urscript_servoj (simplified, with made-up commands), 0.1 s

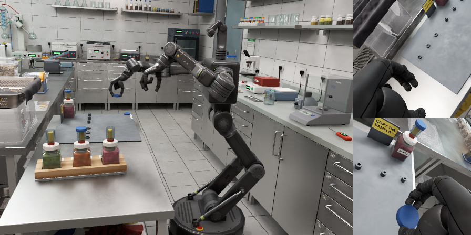R joints 82 22 -72 75 -136 85 -117, 633 -122 172, 1 -1 -100, 97 -24 1, 36, tips 15 20 124, 24 70 125, 6 71 125, -10 42 56, -22 42 51. L joints 80 79 -48 118 87 -84 24, 404 341 302, 0 0 -100, -97 24 0, 37, tips 15 -21 125, 24 -73 125, 7 -73 125, -10 -40 66, -21 -39 59. Torso joints 336. Base. Camera 392 1913 585, -7 -96 -26, -100 6 5
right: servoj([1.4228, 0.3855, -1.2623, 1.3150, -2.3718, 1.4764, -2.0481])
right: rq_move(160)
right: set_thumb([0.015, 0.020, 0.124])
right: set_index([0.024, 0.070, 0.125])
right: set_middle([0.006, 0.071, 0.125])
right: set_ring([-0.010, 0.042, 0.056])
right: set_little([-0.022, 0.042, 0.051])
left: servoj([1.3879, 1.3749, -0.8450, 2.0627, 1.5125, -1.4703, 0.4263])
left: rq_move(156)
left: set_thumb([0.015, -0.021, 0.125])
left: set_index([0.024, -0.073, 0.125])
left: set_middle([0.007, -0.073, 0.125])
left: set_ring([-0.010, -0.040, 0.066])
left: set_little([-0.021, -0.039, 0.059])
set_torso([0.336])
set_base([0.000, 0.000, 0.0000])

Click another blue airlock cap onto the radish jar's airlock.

right: servoj([1.5042, 0.3648, -1.2401, 1.2911, -2.3177, 1.5346, -2.0892])
right: rq_move(199)
right: set_thumb([0.016, 0.034, 0.122])
right: set_index([0.023, 0.062, 0.123])
right: set_middle([0.006, 0.063, 0.123])
left: servoj([1.3888, 1.3742, -0.8445, 2.0628, 1.5127, -1.4711, 0.4269])
left: set_thumb([0.016, -0.021, 0.125])
